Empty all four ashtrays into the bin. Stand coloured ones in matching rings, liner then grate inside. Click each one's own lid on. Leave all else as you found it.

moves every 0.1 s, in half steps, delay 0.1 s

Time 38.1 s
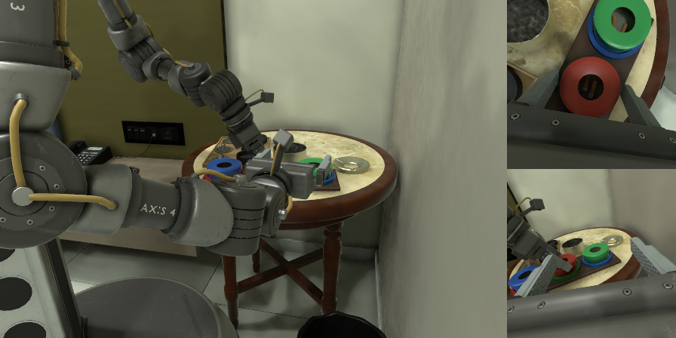C523 R522569423538500592592500462110e449537329 L510591464549587508516500401085e427530513

L500496500500500500490
L500486500500500500490
L502472501500500500490
L509452509500498500500
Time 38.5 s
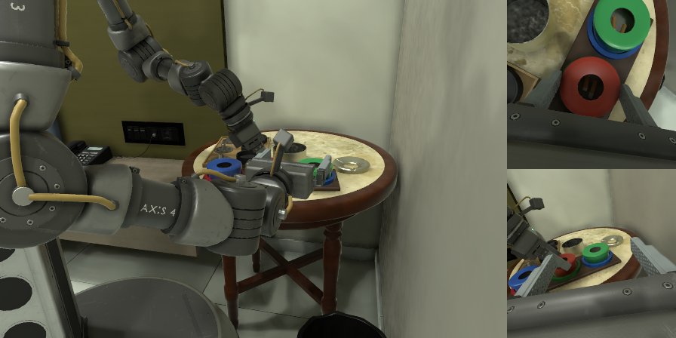C523 R522570423538500592592500462110e449538329 L510589464549587508516500401085e427530513

L521436522500496500500
L539444546500492500500e481524454
L554464565500488500500e496522450
L566480577500484500500e519510462
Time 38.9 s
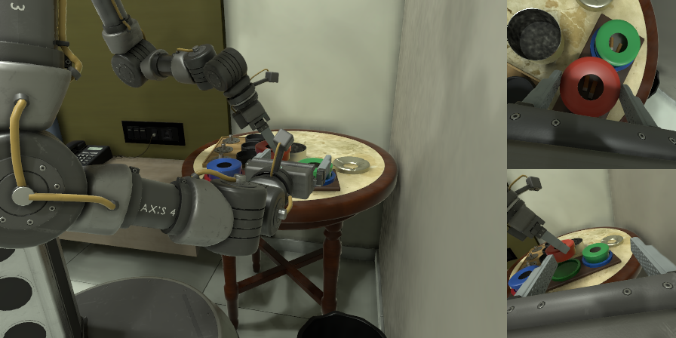C523 R522569423538500592592500462110e449538329 L516578471548587510519500402085e424534504

L569490581500484500500e537498481
L569498581500484500500e545492496
L571498582501484498500e552486506
L569500581501486498500e555482509
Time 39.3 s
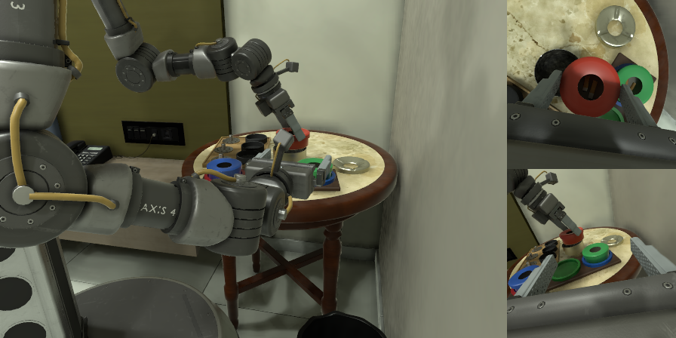C523 R522570423538500592592500462110e449537329 L530577488547587515531500405085e433533502

L566498577501486498500e558478512
L563498576500486500500e557476514
L556498566500488500500e553474513
L541498546500490500500e540478509
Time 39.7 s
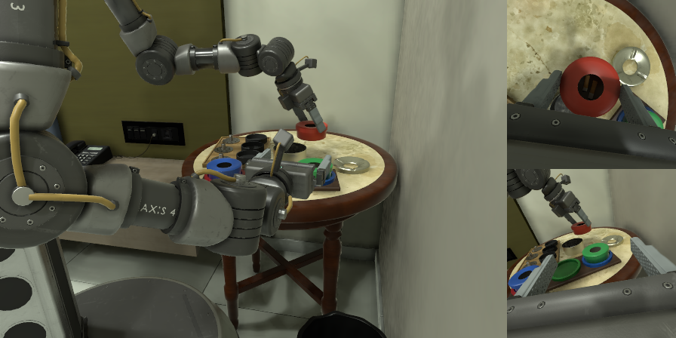C523 R522570423538500592592500462110e449538329 L544577504545587519540500408085e445528504

L526498531e525486507
L511498514503498499500e511494505
L504498506
hold
